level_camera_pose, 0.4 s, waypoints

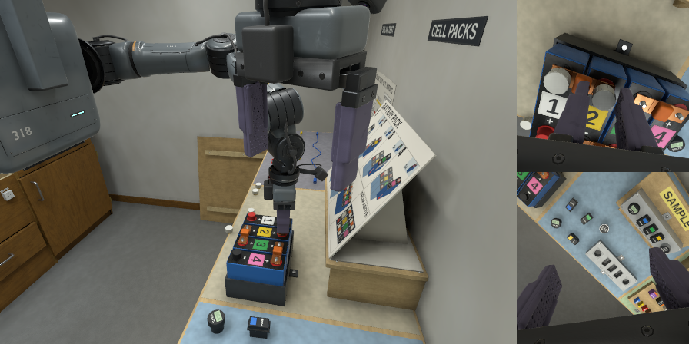R 34 109 249, 3 100 5, 73 1 -69, 94. L 53 430 562, 0 100 0, -4 0 -100, 30. Base. Camera 563, -1 45 89, 100 2 0
R508527312503600505573501431094 L513608391500600500496500400030 B500500500

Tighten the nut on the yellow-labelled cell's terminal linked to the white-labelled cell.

R508528312 L513608391501600500580500440030 B500501500
